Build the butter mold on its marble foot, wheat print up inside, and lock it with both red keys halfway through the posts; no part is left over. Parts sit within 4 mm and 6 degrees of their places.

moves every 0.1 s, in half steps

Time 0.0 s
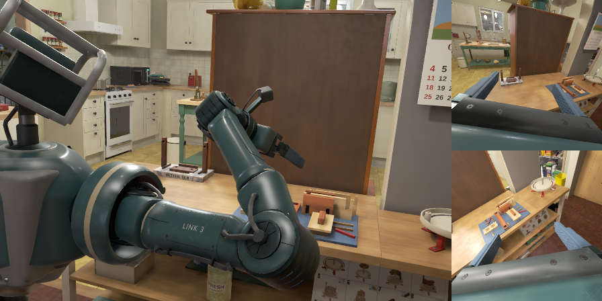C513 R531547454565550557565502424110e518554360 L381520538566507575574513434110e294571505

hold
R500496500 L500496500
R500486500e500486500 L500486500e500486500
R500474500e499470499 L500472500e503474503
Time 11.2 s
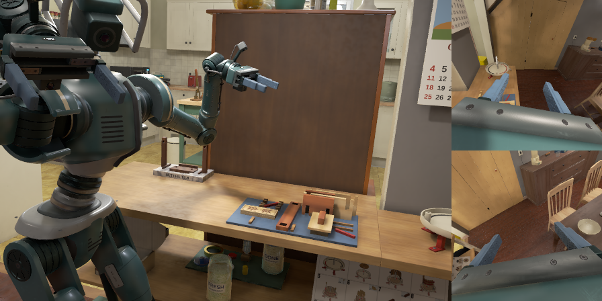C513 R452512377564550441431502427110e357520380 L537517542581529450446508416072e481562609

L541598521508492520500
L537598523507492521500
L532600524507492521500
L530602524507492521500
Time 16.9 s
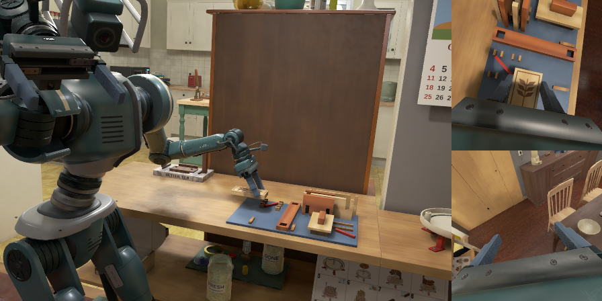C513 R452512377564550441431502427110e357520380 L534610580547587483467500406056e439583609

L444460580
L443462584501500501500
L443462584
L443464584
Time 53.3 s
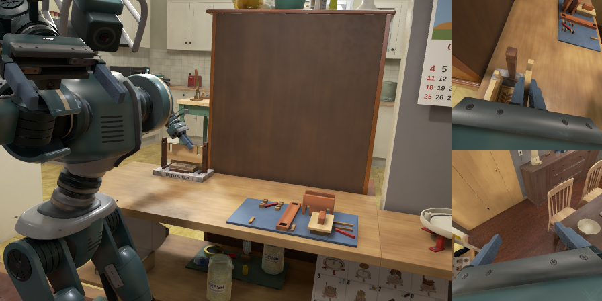C513 R452512377564550441431502427110e357520380 L465593671567571478469501405011e409569611

L477530517
L490524507
L499514501
hold
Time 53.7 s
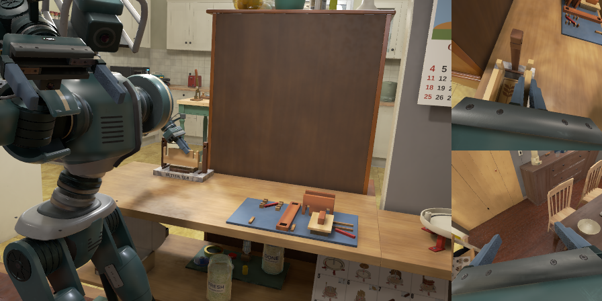C513 R452512377564550441431502427110e357520380 L461598673566572479469501405011e409569612

L500500500
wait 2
L500500500
L500504500
L500508500500502500500
L501512501
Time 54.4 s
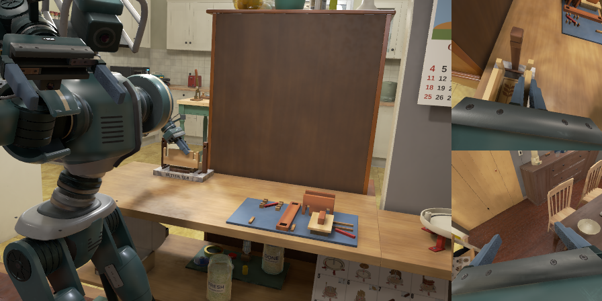C513 R452512377564550441431502427110e357520380 L461599673566572478468501405011e410569612

L501512501
L500510500
L497510500
L497510500
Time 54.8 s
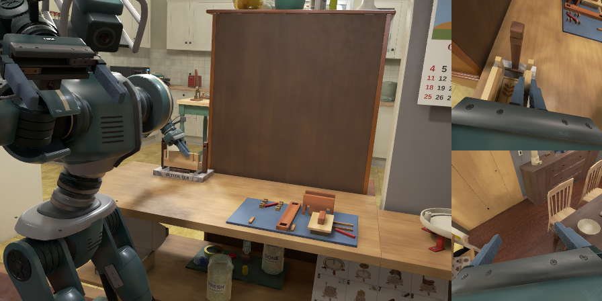C513 R452512377564550441431502427110e357520380 L461602673566572478468501405011e410570612

L500510500
L500510500
L500512500
L500512500
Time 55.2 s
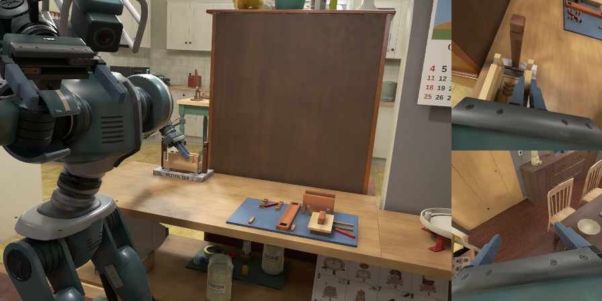C513 R452512377564550441431502427110e357520380 L461604673566572478468501405011e410570611

L500510500
L500508500
L500506500
hold
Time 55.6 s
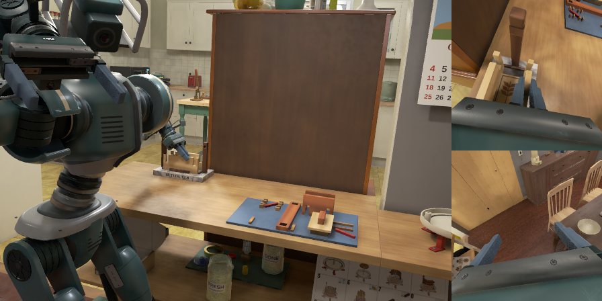C513 R452512377564550441431502427110e357520380 L461606673566572478468501405011e411571611

hold
L500500500500500500510
L500500500500500500509
hold
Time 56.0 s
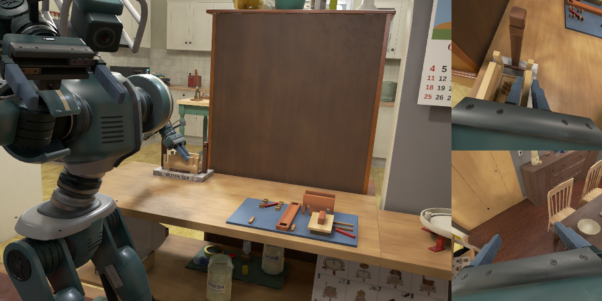C513 R452512377564550441431502427110e357520380 L461606673566572478468501405021e411571611

hold
L500496500
L500490500
L501476499
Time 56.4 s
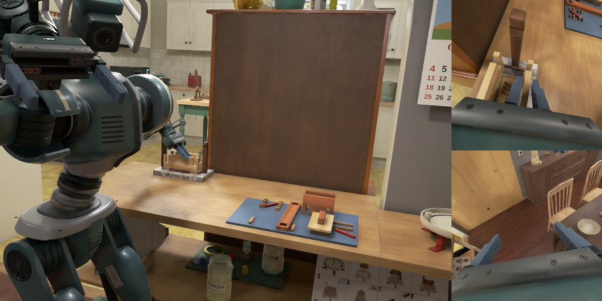C513 R452512377564550441431502427110e357520380 L461605673566572478468501405020e410571611

L503456497
L511438492e496492501
L524426482e499496501
L544424471
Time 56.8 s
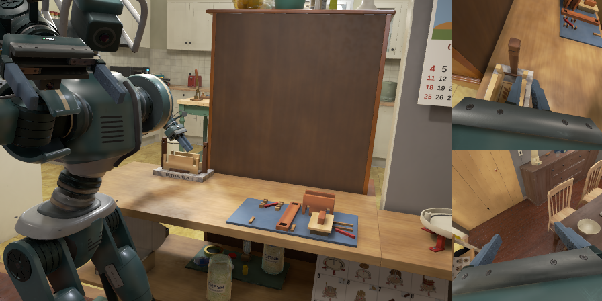C513 R452512377564550441431502427110e357520380 L464593671566572478468501405020e409569612

L561430457499500499500
L574446447499500496500
L584462440
L587474437499500496508e525526495
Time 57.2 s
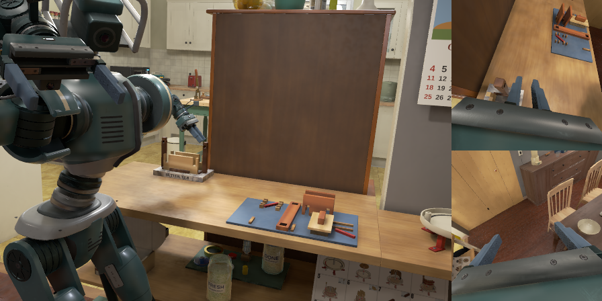C513 R452512377564550441431502427110e357520380 L477582662567571478468501405020e411571611

L591484436e531528495
L591494436499500496500e531524495
L591498436499500496500e531522495
L590504437499500496500
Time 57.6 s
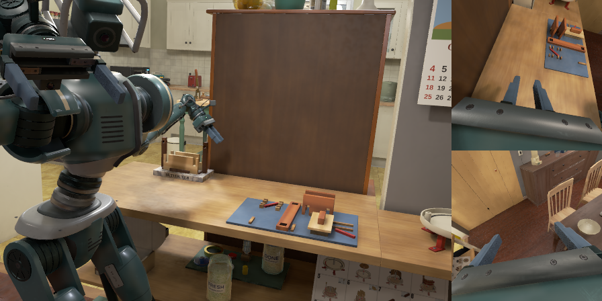C513 R452512377564550441431502427110e357520380 L500579646569569477468501405028e417577610

L591508436497500497500
L591510436497500497500
L590512437499500496500
L588516436
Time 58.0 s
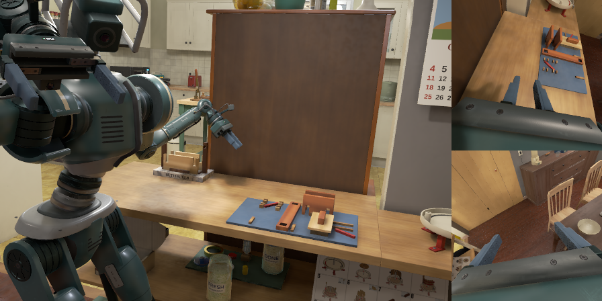C513 R452512377564550441431502427110e357520380 L519582633570567476468500405028e425579610

L590518437499500496500
L590518437
L590518437499500496500e554506500
L588518438e557506498
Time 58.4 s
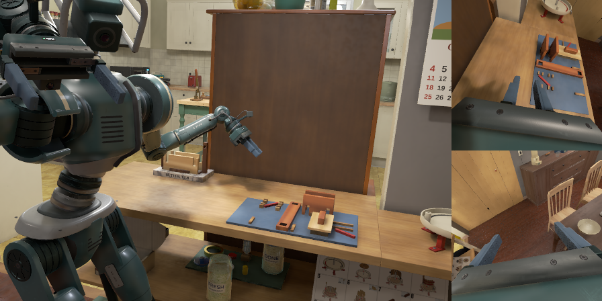C513 R452512377564550441431502427110e357520380 L539586619572565476468500405028e435581611

L588520438500500497500
L588522438499500496500
L588524438
L588524438500500497500
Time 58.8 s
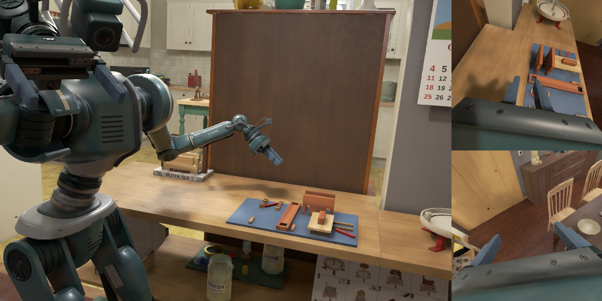C513 R452512377564550441431502427110e357520380 L558590605573564475468500405028e448580610

L588524438500500497500
L587526440499500496500e574500478
L588528441e577506467
L584530443
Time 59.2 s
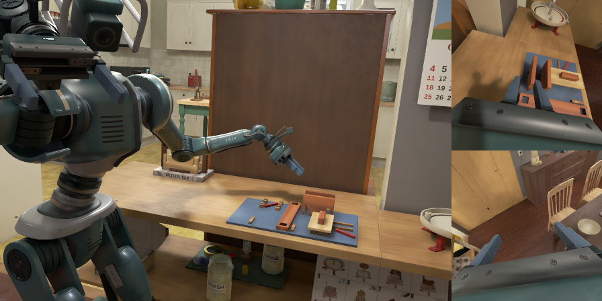C513 R452512377564550441431502427110e357520380 L575595593574562474467500405028e464579606

L575532448500500497500
L561532459
L547532468499500499500
L531528478
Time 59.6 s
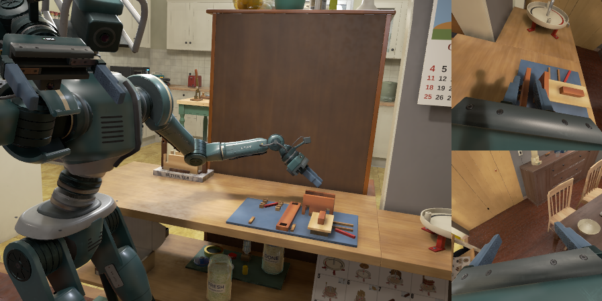C513 R452512377564550441431502427110e357520380 L591603582575561474467500406028e476580598

L518524487
L507516496
L501508499
L500504500
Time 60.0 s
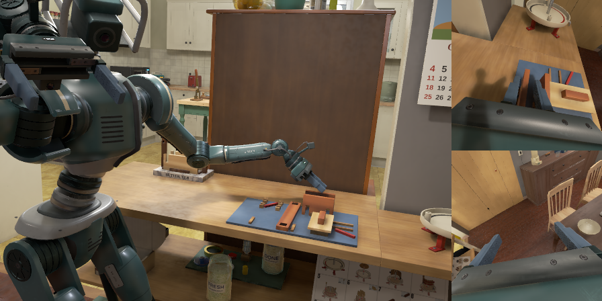C513 R452512377564550441431502427110e357520380 L593606580575561474467500406028e478581595

hold
hold
hold
L500506500
L500512500
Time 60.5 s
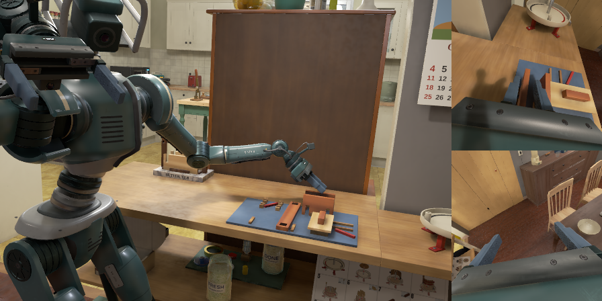C513 R452512377564550441431502427110e357520380 L593607580575561474467500406028e478581595

L500522500
L500528500
L500528500
L500522500
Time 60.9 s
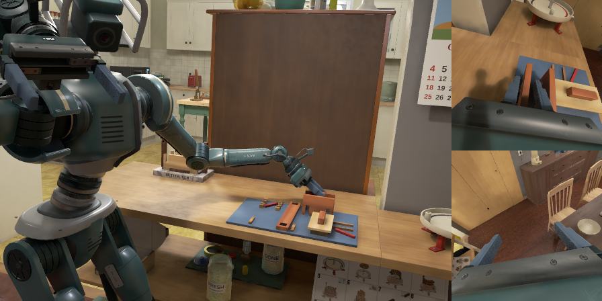C513 R452512377564550441431502427110e357520380 L593613580575561474467500405028e477583594

L500516500
L500512500
hold
hold
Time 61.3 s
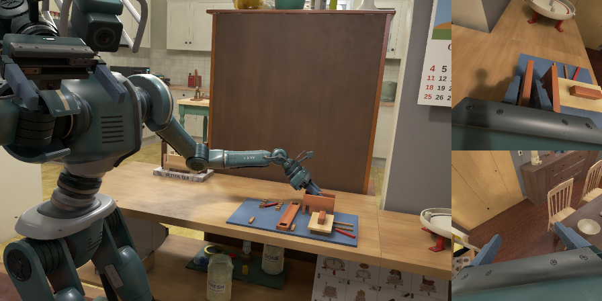C513 R452512377564550441431502427110e357520380 L593615580575561474467500406028e477583594

L500498500500500497472
hold
L500500500500500500500
hold
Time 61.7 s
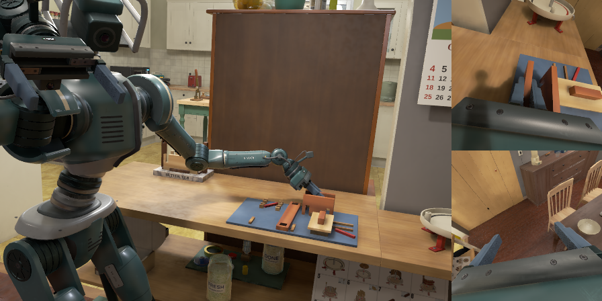C513 R452512377564550441431502427110e357520380 L593615580575560474467500406011e477583594

hold
hold
L500494500
L499484501
L496470504500498500500e496498504
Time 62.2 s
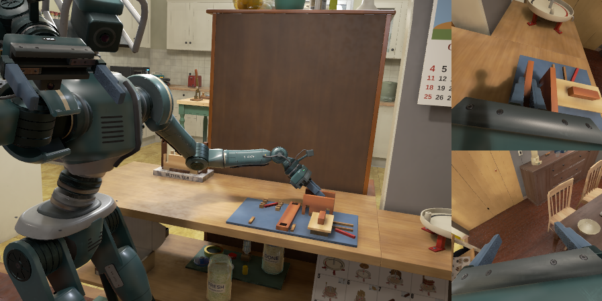C513 R452512377564550441431502427110e357520380 L593612580575560474467500405011e477583594

L489462508500496500500
L473460521500492500500
L454460536500486500500
L439460549500482500500
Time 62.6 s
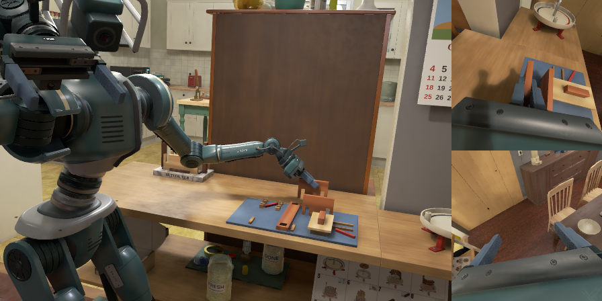C513 R452512377564550441431502427110e357520380 L586603586577560480475500403011e471582599

L429460556500478500500e432506533
L422460560500476500500
L419464563500476500500
L418466564500474500500
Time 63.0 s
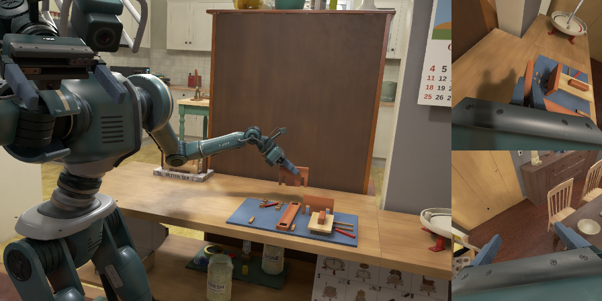C513 R452512377564550441431502427110e357520380 L569595599580560494492501400011e456584605

L416468566500474500500
L415470567500474500500
L415470567499474501500
L415472567499472501500
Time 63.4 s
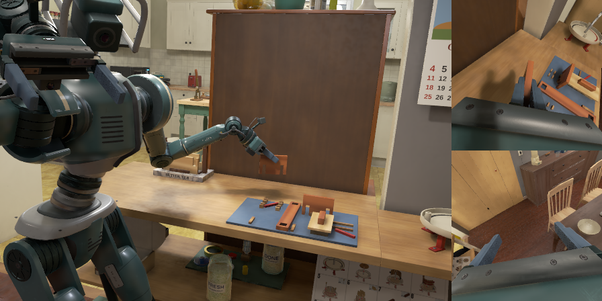C513 R452512377564550441431502427110e357520380 L551587613579560509511500401011e441586606

L415472567500472500500
L413472569500474500500
L415472567501474501500
L413474566501474501500
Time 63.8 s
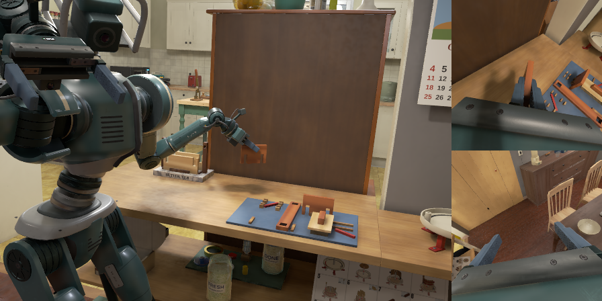C513 R452512377564550441431502427110e357520380 L532581627576560525530501405011e429587604

L412474567500474500500
L412474567500474500500
L412476567499472501500
L412478567499472501500
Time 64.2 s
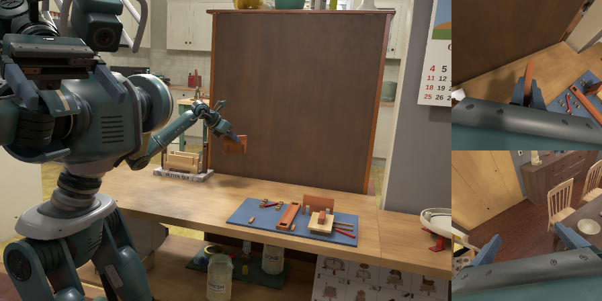C513 R452512377564550441431502427110e357520380 L515576640571560537546501411011e419587601

L412476567500474500500
L410476566500474500500
L410478566500474500500
L410482566500472500500
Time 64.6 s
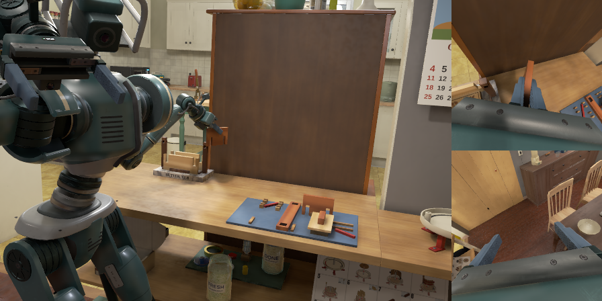C513 R452512377564550441431502427110e357520380 L493570656561560551564500423011e412587598

L410484566500472500500
L409486567500474500500
L409488567501474501500
L408494566501472501500
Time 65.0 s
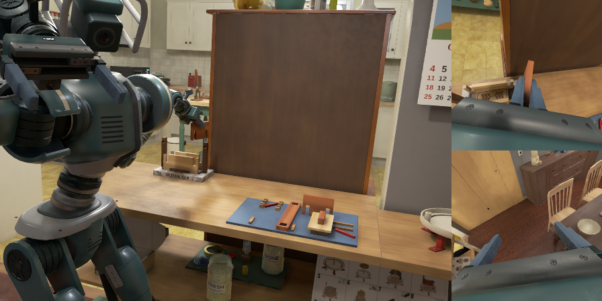C513 R452512377564550441431502427110e357520380 L476567668551560561576500435011e407585597

L408498566500472500500
L408506566500472500500
L409514564500474500500
L413528560500474500500
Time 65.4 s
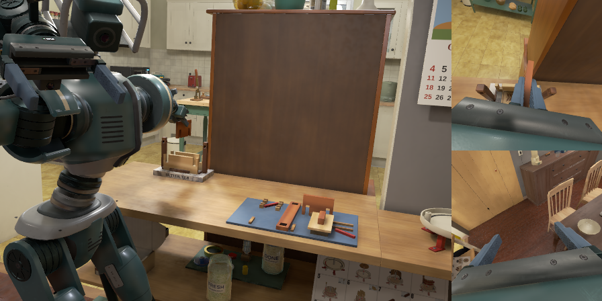C513 R452512377564550441431502427110e357520380 L453569684536560571589500454011e403583596

L420542556501476501500
L439556543501482501500
L456560529500486500500
L474558517
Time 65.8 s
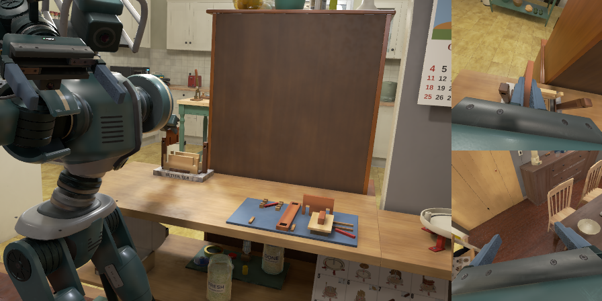C513 R452512377564550441431502427110e357520380 L441580692527560575594501466011e401586592

L489550508500496500500
L496534504e510518485
L499522501
L500510500
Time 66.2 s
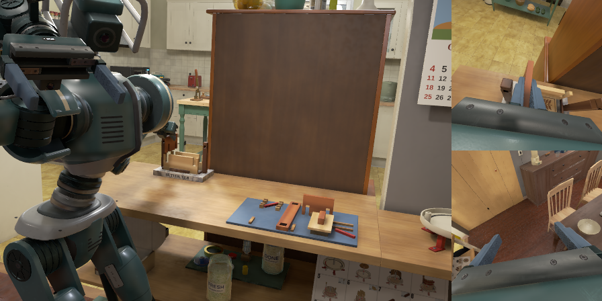C513 R452512377564550441431502427110e357520380 L440587693526560576594501467011e403589588

hold
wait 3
L500502500
L499506501
L500510503501500499500
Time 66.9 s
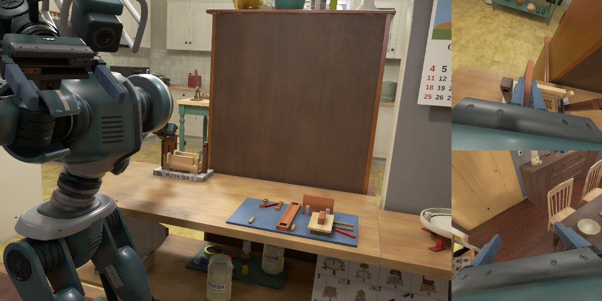C513 R452512377564550441431502427110e357520380 L440588693526560576594501467011e403589588

L500510503
L500512500
L499512499
L499512499
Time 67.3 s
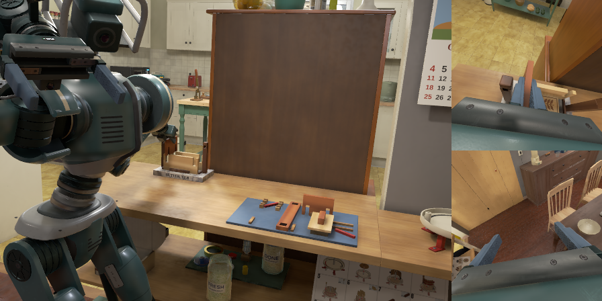C513 R452512377564550441431502427110e357520380 L440591693526559576594501467011e403590587

L500512500
L500512500
L500510500
L500510500
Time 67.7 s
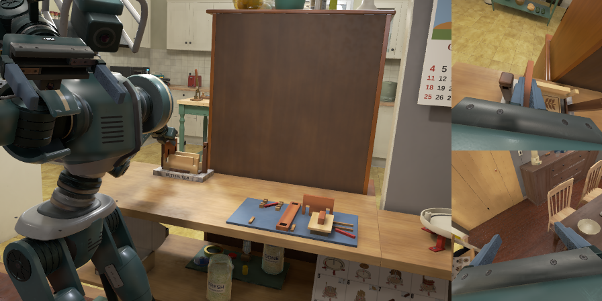C513 R452512377564550441431502427110e357520380 L439593693526559576594501467011e404591586

L500510500
L500512500
L500512500
L500512500
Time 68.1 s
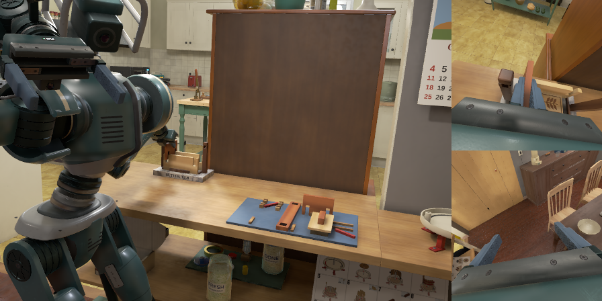C513 R452512377564550441431502427110e357520380 L439596693526560576594501467011e404591585

L500510500
L500510500
L500512500
L500512500
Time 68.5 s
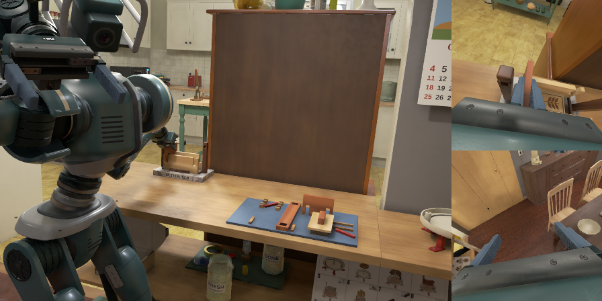C513 R452512377564550441431502427110e357520380 L440598693526560576594501467011e404592584

L500512500
L500512500
L500512500
L500510500
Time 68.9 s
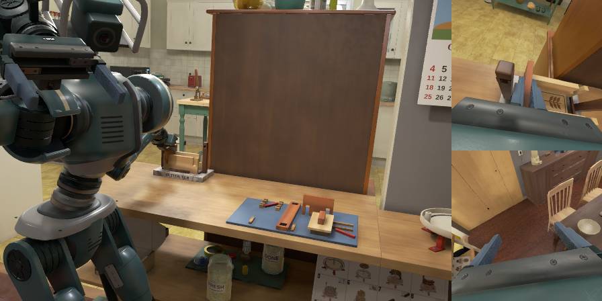C513 R452512377564550441431502427110e357520380 L439601693526559576594501467011e405593583

L500510500
L500512500
L500512500
L500510500
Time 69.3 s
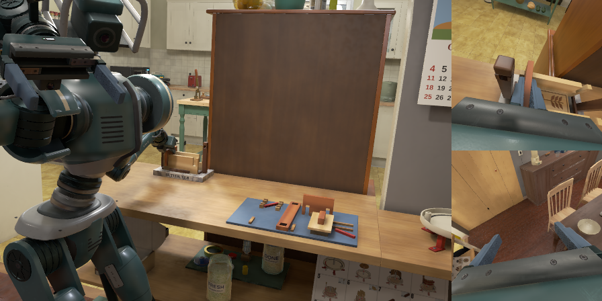C513 R452512377564550441431502427110e357520380 L439603693526559576594501467011e405593583

L500512500
L500500500
hold
hold
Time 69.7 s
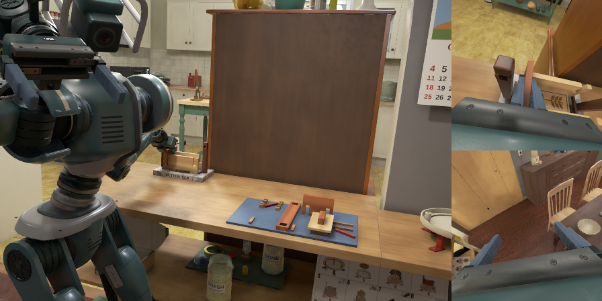C513 R452512377564550441431502427110e357520380 L439603693526559576594501467011e405593583

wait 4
L500496500
L500494500
L500490500
L500490500
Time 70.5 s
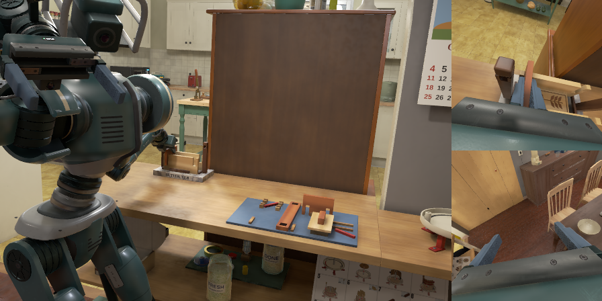C513 R452512377564550441431502427110e357520380 L439602693526560576594501467011e405593583

hold
L500498500
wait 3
L500502500
L500506500
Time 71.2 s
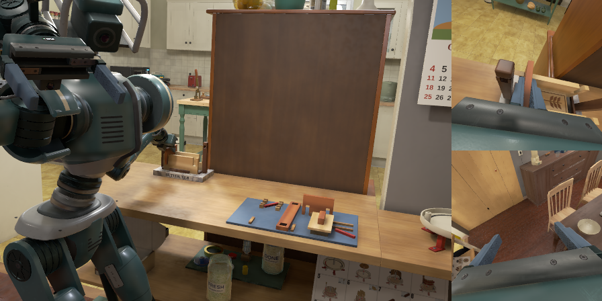C513 R452512377564550441431502427110e357520380 L439601693526559576594501467011e405593583

L500510500
L500512500
L500512500
L500512500
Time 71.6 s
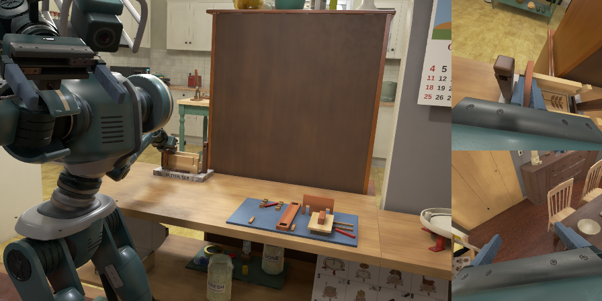C513 R452512377564550441431502427110e357520380 L439603693526559576594501467011e405593583

L500516500
L500500500
hold
hold
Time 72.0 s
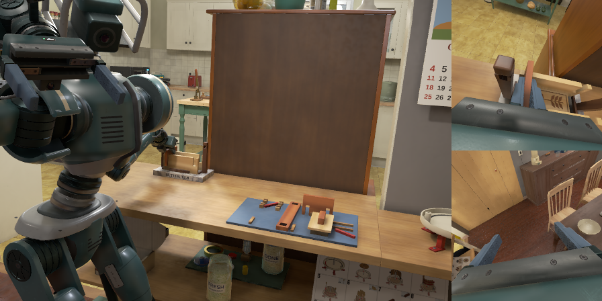C513 R452512377564550441431502427110e357520380 L440603693526559576594501467011e405593583

hold
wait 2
L500498500
L500494500
L500490500
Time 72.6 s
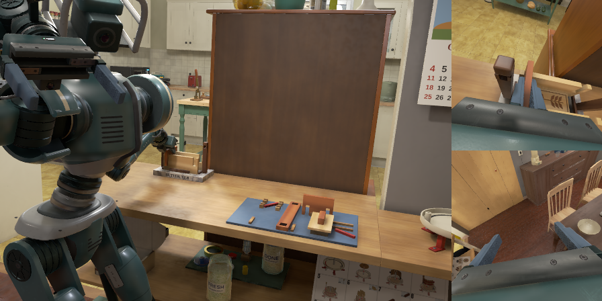C513 R452512377564550441431502427110e357520380 L439603693526560576594501467011e405593583

L500488500
hold
hold
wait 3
L500502500
